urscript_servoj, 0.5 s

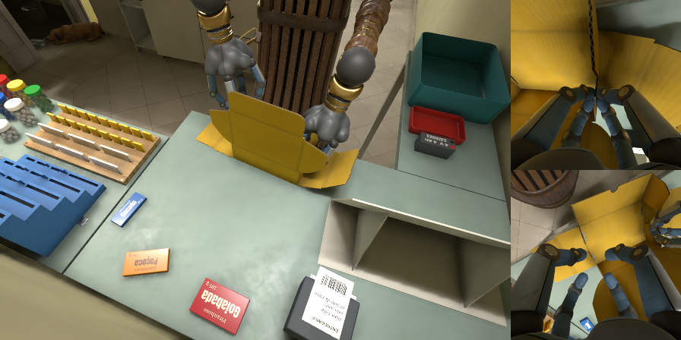R joints -11 -6 -2 112 14 -97 3, 497 -67 954, 9 28 -96, 97 21 15, 52, tips 0 -36 179, 35 0 179, 0 35 179, -36 0 179. L joints -18 -5 12 98 9 -74 -52, 578 157 858, 30 -17 -94, -50 81 -31, 6, tips 0 13 179, 12 -1 179, 1 -13 179, -12 1 178. Torso joints 621. Base. Camera 1060 137 1463, -55 -16 -82, -28 96 1
servoj([-0.1971, -0.1074, -0.0397, 1.9615, 0.2507, -1.6928, 0.0553]) # right
rq_move(188) # right
set_thumb([0.000, -0.036, 0.179]) # right
set_index([0.035, 0.000, 0.179]) # right
set_middle([0.000, 0.035, 0.179]) # right
set_ring([-0.036, 0.000, 0.179]) # right
servoj([-0.3154, -0.0958, 0.2082, 1.7050, 0.1636, -1.2888, -0.9061]) # left
rq_move(247) # left
set_thumb([0.000, 0.013, 0.179]) # left
set_index([0.012, -0.001, 0.179]) # left
set_middle([0.001, -0.013, 0.179]) # left
set_ring([-0.012, 0.001, 0.178]) # left
set_torso([0.621])
set_base([0.000, 0.000, 0.0000])

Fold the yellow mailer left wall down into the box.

servoj([-0.0161, -0.1566, 0.1057, 1.9027, 0.5432, -1.6979, 0.1935]) # right
set_index([0.036, 0.000, 0.179]) # right
set_middle([0.000, 0.036, 0.179]) # right
servoj([-0.3152, -0.0933, 0.2085, 1.7000, 0.1626, -1.2891, -0.9059]) # left
rq_move(255) # left
set_thumb([0.001, 0.008, 0.176]) # left
set_index([0.003, 0.002, 0.174]) # left
set_middle([0.000, -0.004, 0.175]) # left
set_ring([-0.008, -0.001, 0.176]) # left
